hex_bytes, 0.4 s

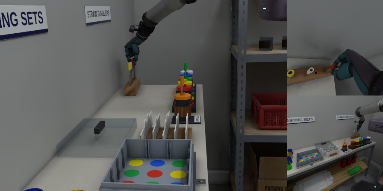R -67 249 1639, 0 100 0, -76 0 65, 1, tips 15 36 124, 16 58 125, 7 44 65, -10 41 59, -22 40 53. Base. Camera 385, -1 25 97, 100 5 0

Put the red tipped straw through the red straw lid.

83378E59E800800800FFF800800800800800800800800800800800800800800800800800800
